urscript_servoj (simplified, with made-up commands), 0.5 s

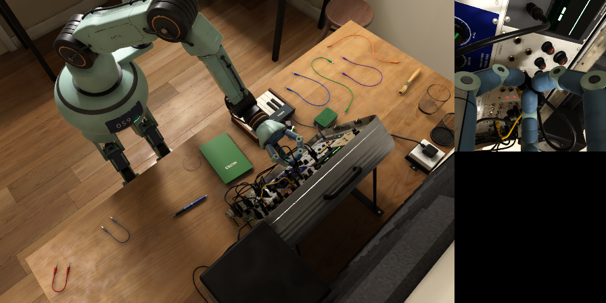R joints -32 50 102 39 -69 -8, 648 249 229, 99 -7 -9, 8 -15 99, 9, tips 0 -16 139, 10 5 132, -10 5 132. Torso joints 292. Base. Camera 880 -187 1099, -39 31 -87, 66 75 -3
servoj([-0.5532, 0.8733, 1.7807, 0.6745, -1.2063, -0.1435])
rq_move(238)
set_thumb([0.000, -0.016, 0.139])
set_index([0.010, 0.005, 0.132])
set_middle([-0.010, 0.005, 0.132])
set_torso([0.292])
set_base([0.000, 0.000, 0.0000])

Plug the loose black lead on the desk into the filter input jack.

servoj([-0.5517, 0.8872, 1.7633, 0.6732, -1.2027, -0.1451])
rq_move(255)
set_thumb([0.000, -0.013, 0.138])
set_index([0.003, 0.003, 0.128])
set_middle([-0.002, 0.002, 0.127])
